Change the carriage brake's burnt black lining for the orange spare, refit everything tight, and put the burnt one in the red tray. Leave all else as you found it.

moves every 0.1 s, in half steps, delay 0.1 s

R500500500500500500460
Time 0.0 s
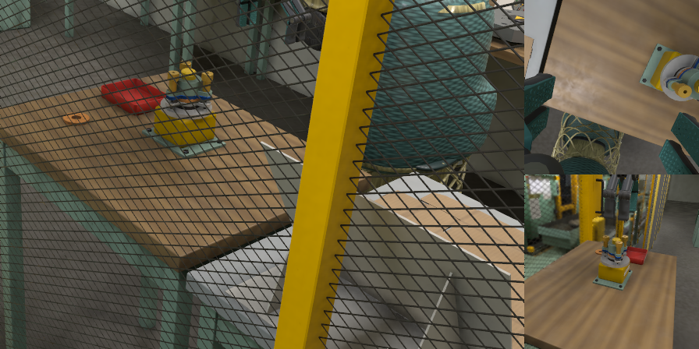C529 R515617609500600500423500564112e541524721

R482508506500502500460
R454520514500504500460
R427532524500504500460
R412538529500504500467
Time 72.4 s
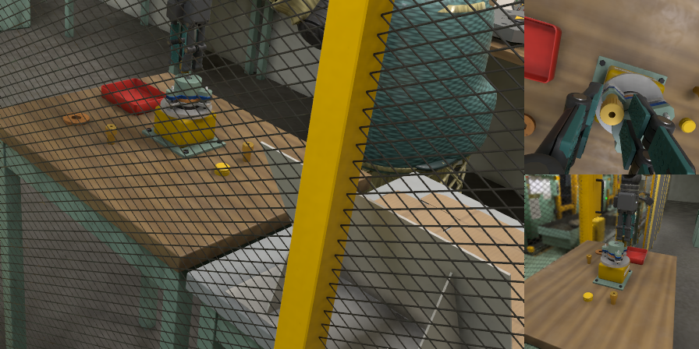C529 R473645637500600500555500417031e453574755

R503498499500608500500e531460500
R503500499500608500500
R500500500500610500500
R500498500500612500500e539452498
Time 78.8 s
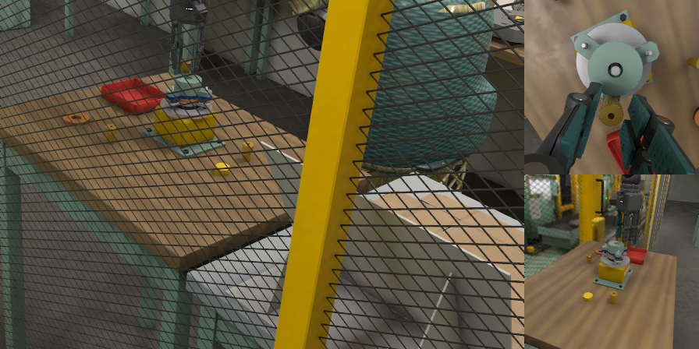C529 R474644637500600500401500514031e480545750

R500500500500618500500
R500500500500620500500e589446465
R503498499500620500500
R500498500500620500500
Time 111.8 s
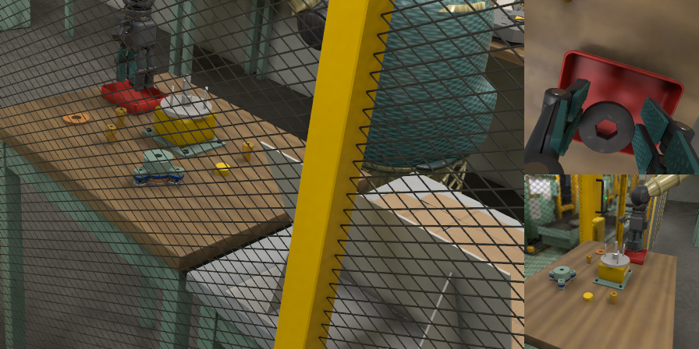C529 R442672671500600500427500569057e467559774

R501532498
R501546498e486512484
R500546500e485514486
R502538501e488510488
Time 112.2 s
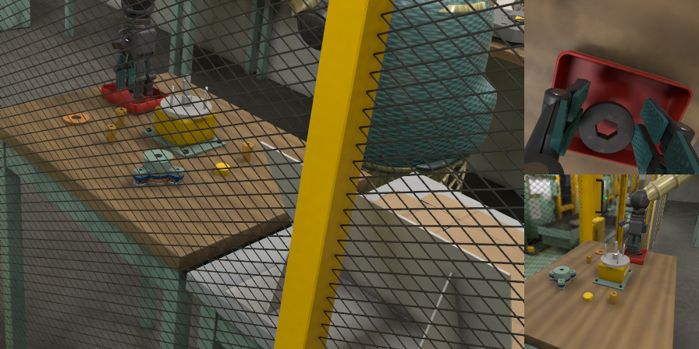C529 R442679670501600500427500569057e464561771

R500524500e494506491
R500512500e496502495
R502506501e498502499
Re498502499
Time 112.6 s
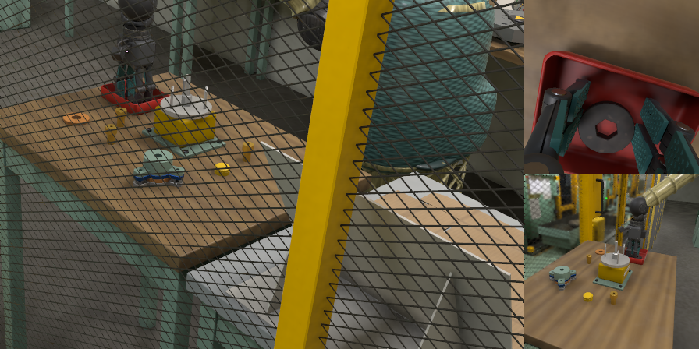C529 R442684670500600500427500569057e464561770

hold
hold
R500504500
R500502500500500500514
R500502500500500500510
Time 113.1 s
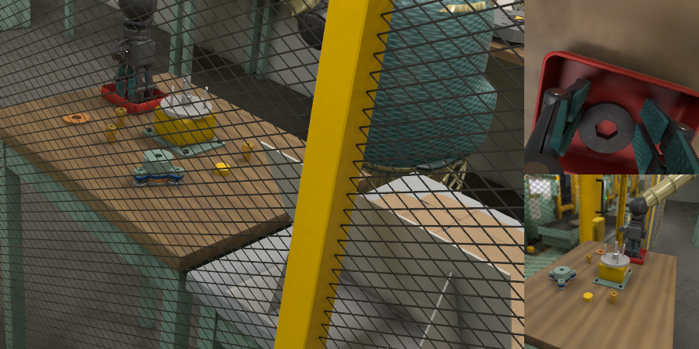C529 R442684670500600500427500569058e464561770

hold
R502498501
hold
hold
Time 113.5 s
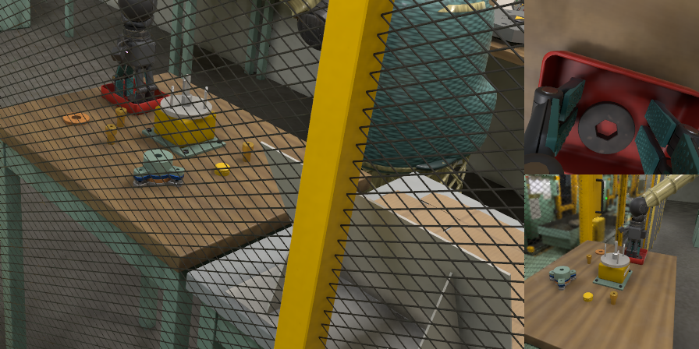C529 R442684671500600500427500569067e464561770

R501494498
R501478498
R499460497e510492518
R494446491499492502500e508496517
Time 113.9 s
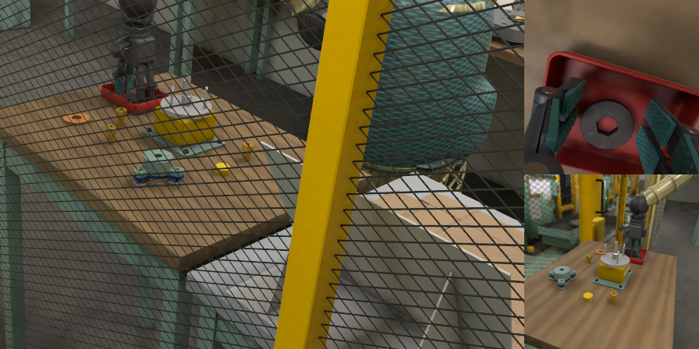C529 R442679670500600500427500569067e465560771

R485442479500484500500e501498505
R466458451500478500500e486508473
R448480428500476500505e474520442
R439494416502474501500e470526426
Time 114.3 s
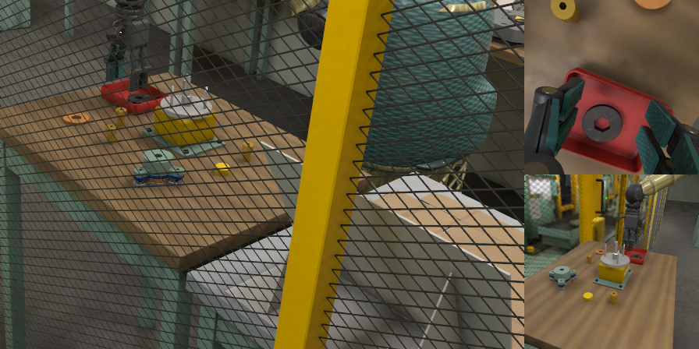C529 R435670661500600500418500557069e463562767

R439498416500474500500e471530421
R440500414499476502500e473532421
R439502416499476502500e474536419
R441508420499474502500e477538423
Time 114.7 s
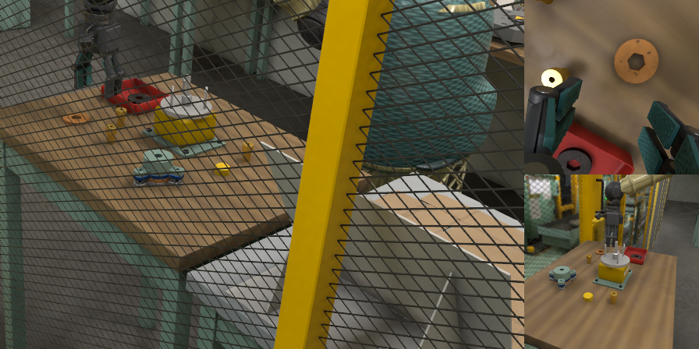C529 R421670643501600501409500541072e456569749

R448518428499474502500e479538431
R466532451499476502500
R484538476499480502500
R494526494497488501500
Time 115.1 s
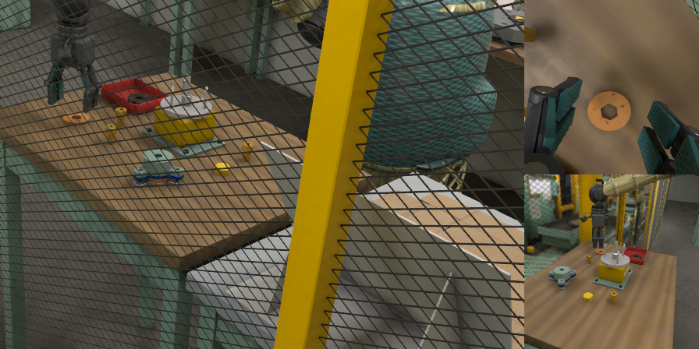C529 R413676632500600501403500524072e452576738

hold
R501500498499500502500
hold
R503500499
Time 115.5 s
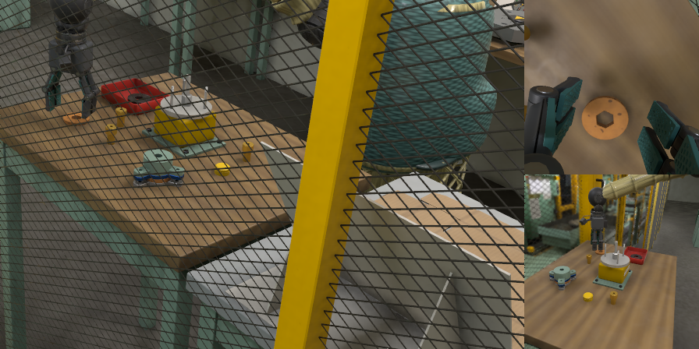C529 R413677632500600500403500523072e452577738

R502502504500504500500
R503504507500508500500
R503504507
R502504504500504500500
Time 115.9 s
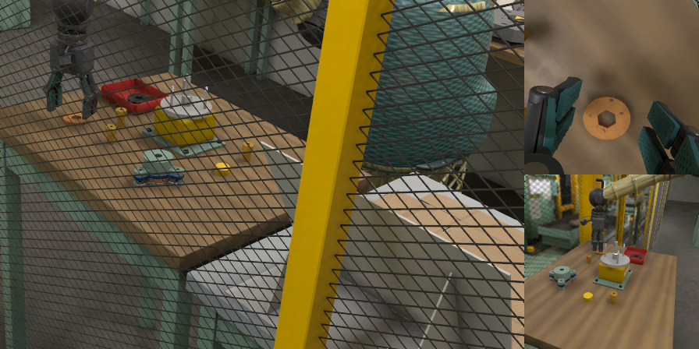C529 R414678633500600500403500526072e452577738

R501512503
R500522500
R500528500
R501524498
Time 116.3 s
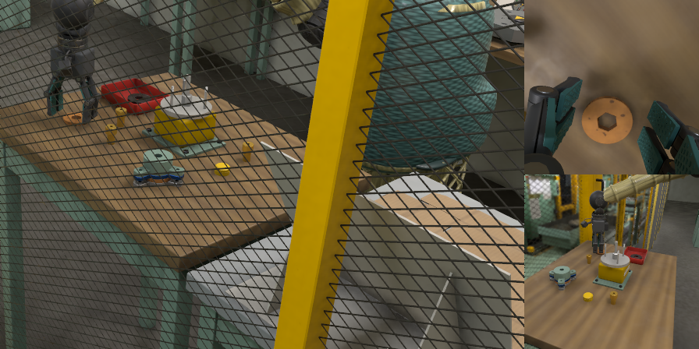C529 R414682633500600500404500527072e452578737

R503516499
R503508499
hold
R500500500
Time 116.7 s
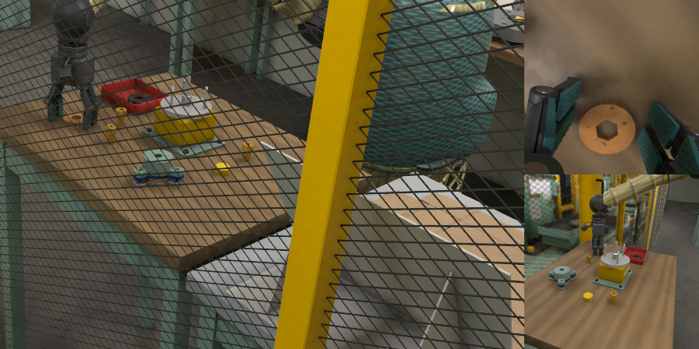C529 R414685633500600500404500527072e451579737

R500500500500500500474
hold
hold
hold
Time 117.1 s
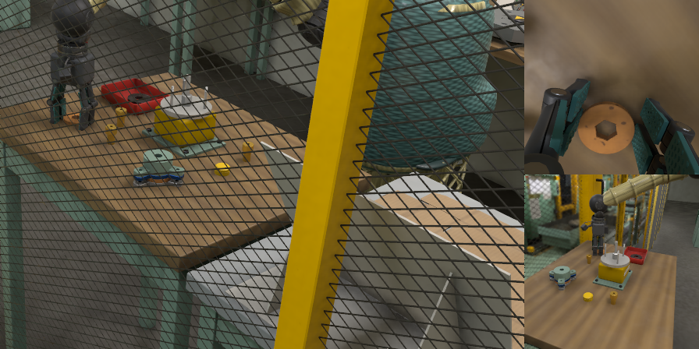C529 R414685633500600500404500527057e451579737

hold
hold
R504474500500504500500e504494509
R513444498500508500500e512480514
R534422495500510500500e524462515
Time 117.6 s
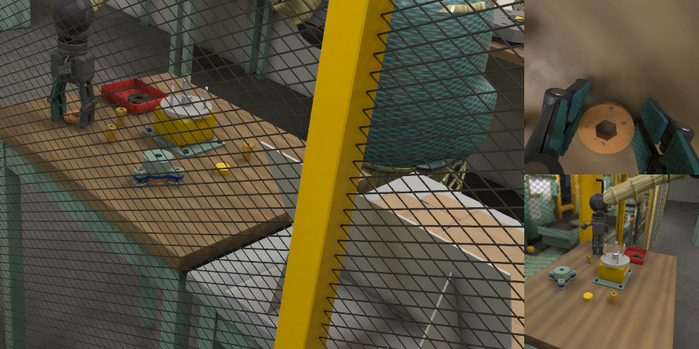C529 R414679633500600500405500530057e452577738

R555416491500512500500e532450510
R567416489500512500500e537446508
R572416490500512500500e540448508
R572420490503512499500e541452506
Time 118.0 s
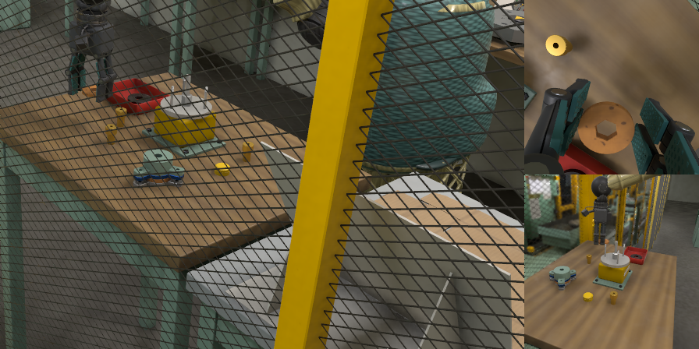C529 R428662631499600499408500538057e460565741

R570420489501512498500e540454503
R574424486501512498500e543454503
R580428488501514498500e544454501
R590448487500514500500e544458496
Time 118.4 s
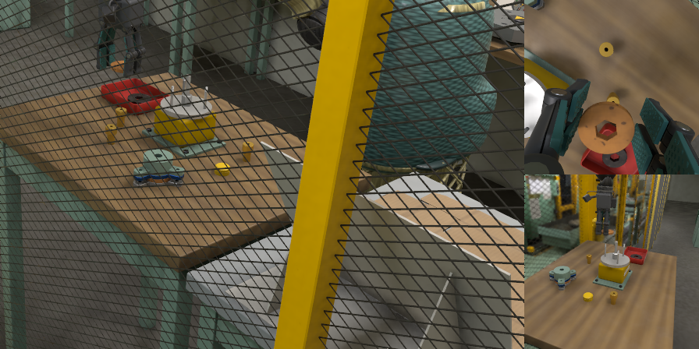C529 R444645629500600500412500547057e470555742

R598466485500512500500e544460494
R604482483501512498500e543464486
R602492482501512498500e541468483
R587512485501512498500
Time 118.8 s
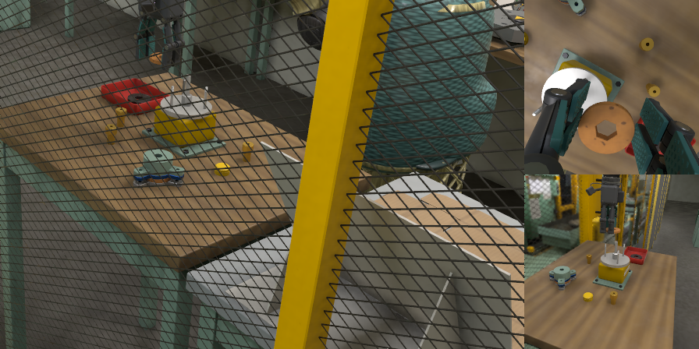C529 R465640625499600500417499555057e479547739

R565532490498512499500
R534556495498508499500
R510570499
R501562498e483518482
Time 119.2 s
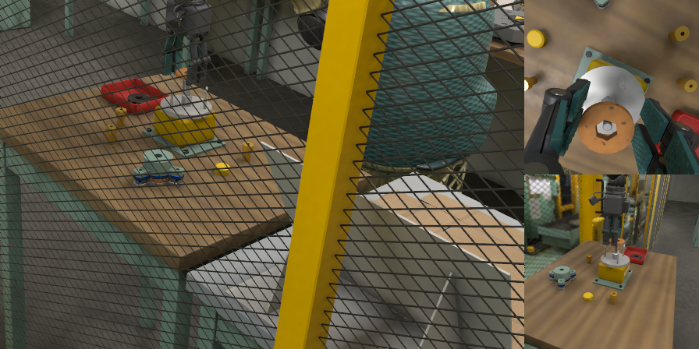C529 R474651624500600500420500560057e482546734

R500540500
R500514500
hold
R501500498
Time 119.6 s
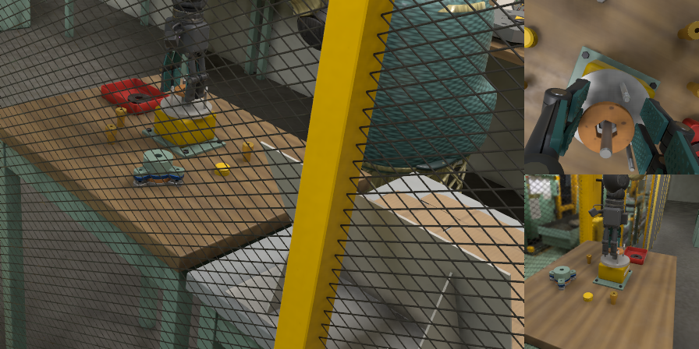C529 R474656624500600500420500560057e480547733

hold
hold
R500502500500504500500
R498506499
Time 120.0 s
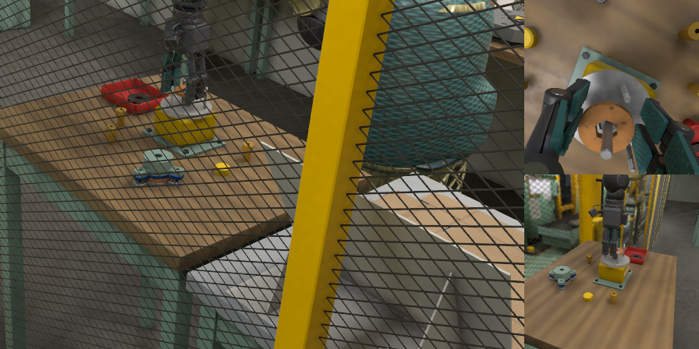C529 R474656624500600500421500561057e481547732

R498508499
R500508500500502500500
R500510500
R501512498
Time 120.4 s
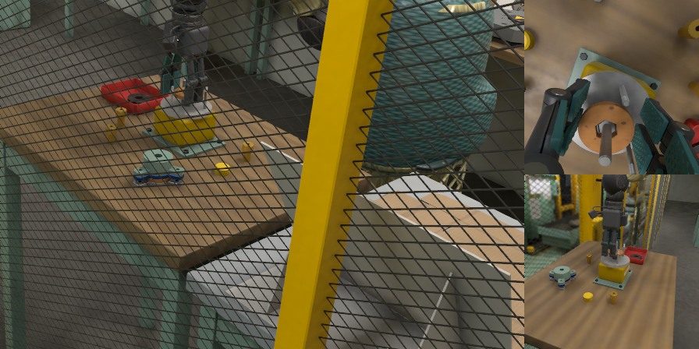C529 R474658624500600500422500562057e481548732

R501512498
R501510498
R501510498
R501508498
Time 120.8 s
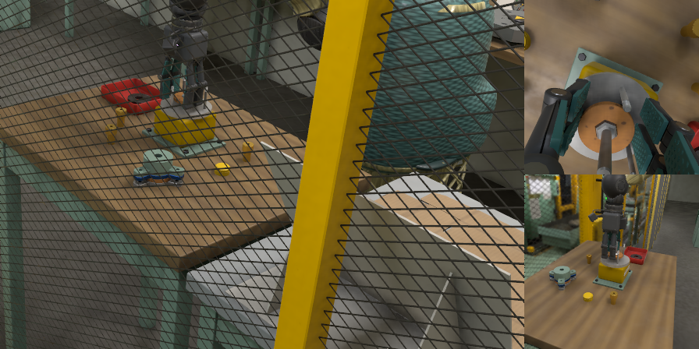C529 R473661624500600500422500562057e480548730

R503510499
R503510499
R501510498
R501508498
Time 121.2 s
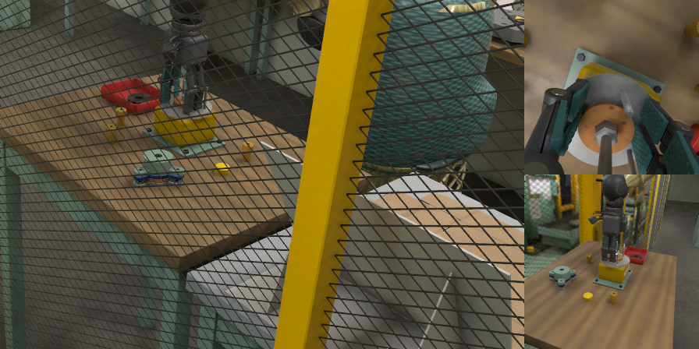C529 R474663624500600500422500562057e480549730

hold
R501504498500500500500
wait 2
R501502498
R501502498500500500515
R501500498500500500509
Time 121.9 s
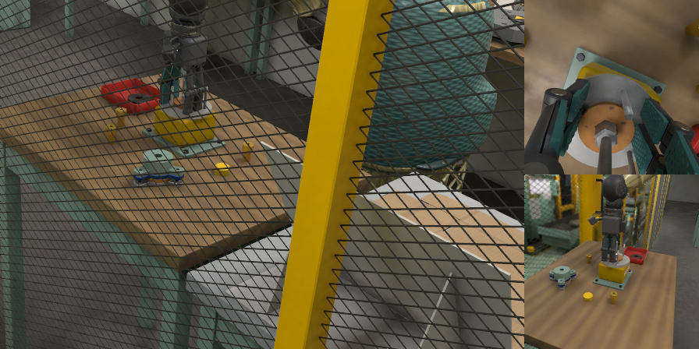C529 R474663624500600500421500562057e480549729

hold
hold
hold
hold
R502494501
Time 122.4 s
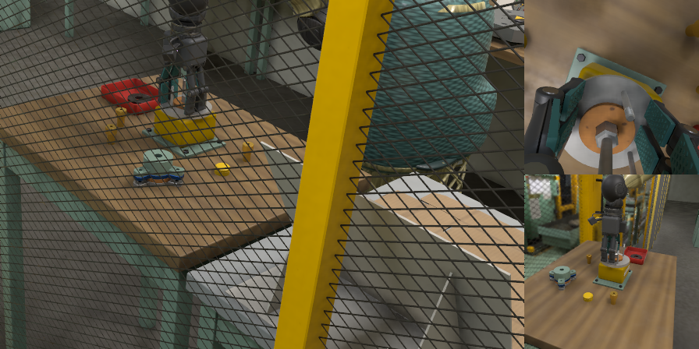C529 R474663624500600500421500562066e480549729

R502476501
R502454501e505492519
R500426500e508486529
R499410497e514482527
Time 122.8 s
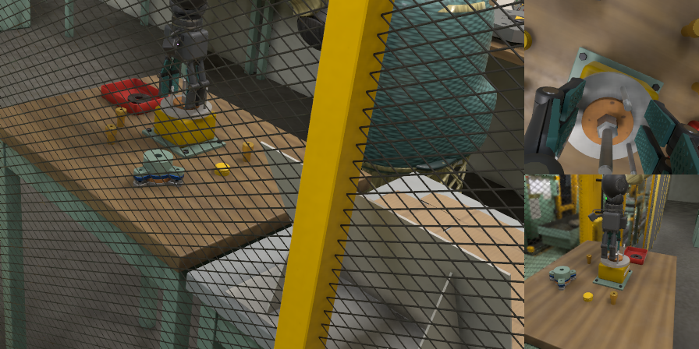C529 R474656624500600500421500562066e481547733

R500422477500492500500
R500446451500484500500
R495480420502482501500
R495502396500482500530
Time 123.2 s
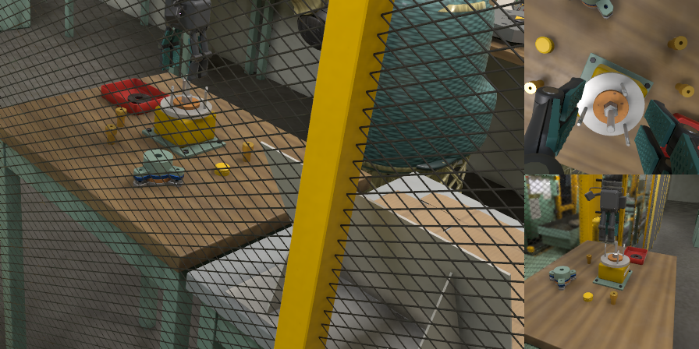C529 R473641617500600500417500556066e483547728

R496520387500480500500e491544396
R495532389500480500500e490552398
R494554403500482500500e490554405
R495576415497482501500
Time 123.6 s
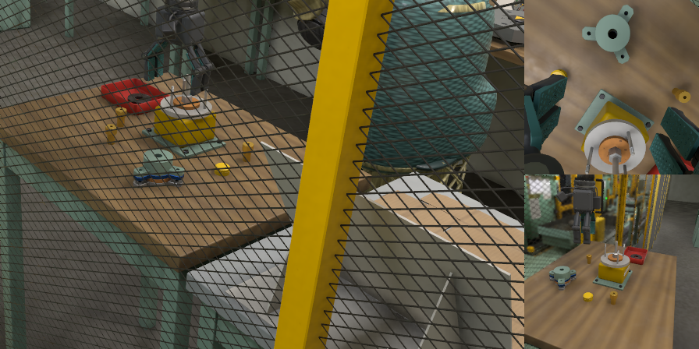C529 R472646594500600501410500544096e481557706

R497590428497480501500
R497594440497480501500
R497582458499482502500
R500562477499484502500e487538471
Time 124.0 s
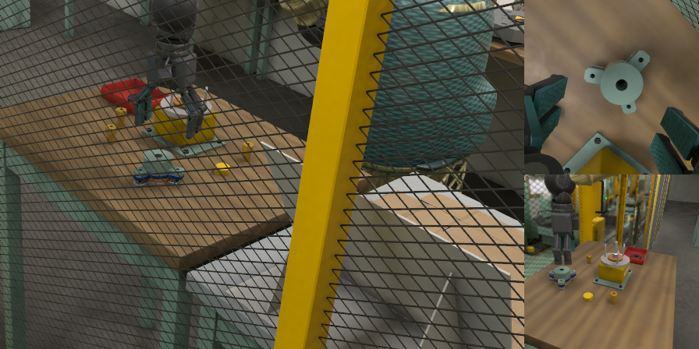C529 R471664579501600501405500531096e479568691

R501534491
hold
hold
hold
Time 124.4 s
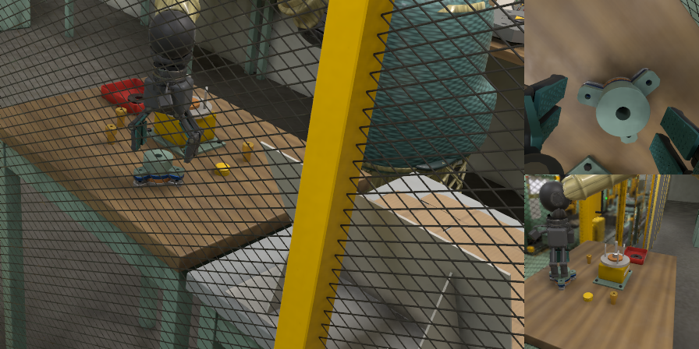C529 R471670578500600500403500525096e478571690

R500518500
R501536498
R501548498
R500548500
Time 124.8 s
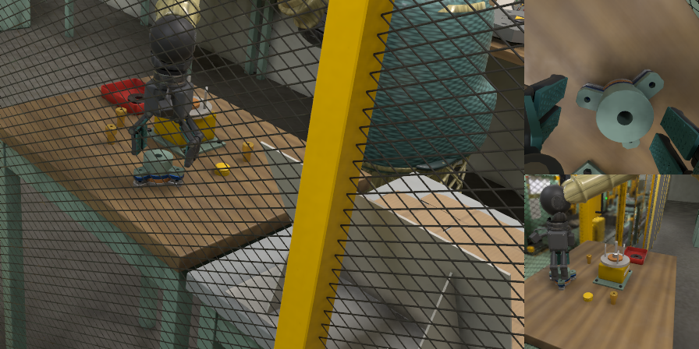C529 R471676577500600500403500525096e477573688

R500544500
R502536501
R503526499e490514497
R500514500e491510499
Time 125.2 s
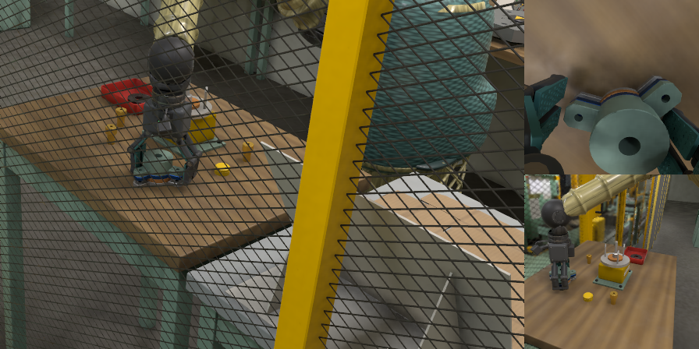C529 R471685577500600500403500525096e476577686

hold
hold
R503500499500500500474
hold
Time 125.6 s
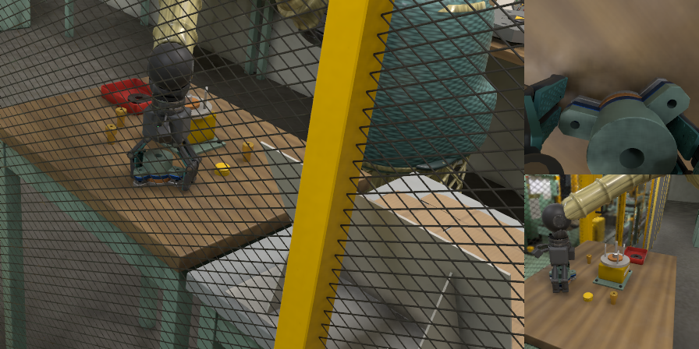C529 R471686577500600500403500525096e476577686

R500500500
hold
hold
hold
R499484502
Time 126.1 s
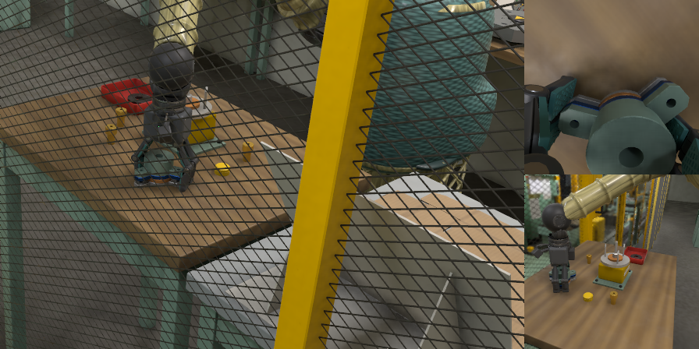C529 R471686577500600500403500525082e476577686

R499464502
R502432508
R506406518
R508390529e507452546
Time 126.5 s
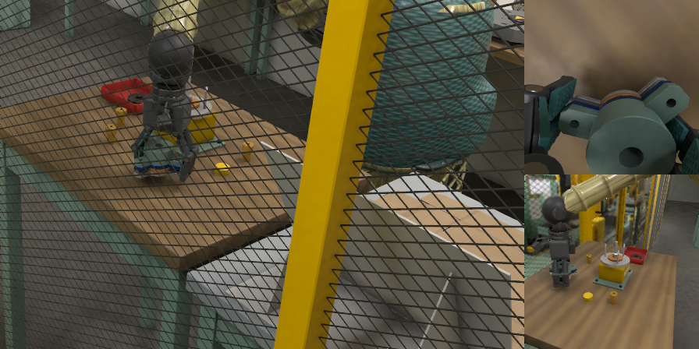C529 R471675579500600500403500526082e477571690

R507390535e507452554
R507394539
R509398538
R511402544
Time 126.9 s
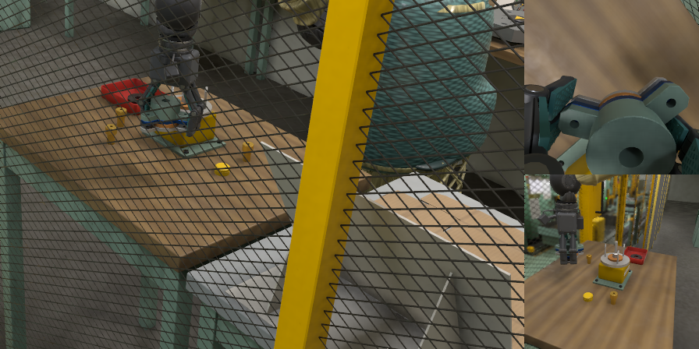C529 R472654587500600500403500526082e479561702

R512412557
R513434576e497462578
R516458589
R516476596
